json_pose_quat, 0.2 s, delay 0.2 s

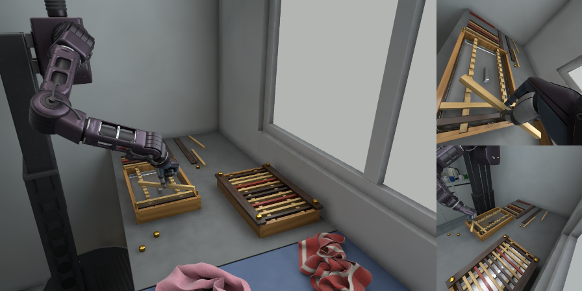R 243 -407 116, 1 -1 -100, 71 70 0, 0, tips 12 29 105, 13 47 106, 5 37 55, -8 34 50, -17 32 46. Base. Camera -58 -1254 614, 47 79 -38, 86 -51 -1
{"arm": {"position": [0.243, -0.407, 0.116], "rotation": [0.005, 0.386, 0.922, -0.003], "gripper": 0.000, "thumb": [0.012, 0.029, 0.105], "index": [0.013, 0.047, 0.106], "middle": [0.005, 0.037, 0.055], "ring": [-0.008, 0.034, 0.050], "little": [-0.017, 0.032, 0.046]}, "base": [0.000, 0.000, 0.000]}

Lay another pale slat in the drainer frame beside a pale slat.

{"arm": {"position": [0.247, -0.379, 0.115], "rotation": [0.005, 0.238, 0.971, -0.001], "thumb": [0.015, 0.043, 0.100], "index": [0.016, 0.033, 0.101], "ring": [-0.008, 0.034, 0.049], "little": [-0.016, 0.032, 0.046]}}
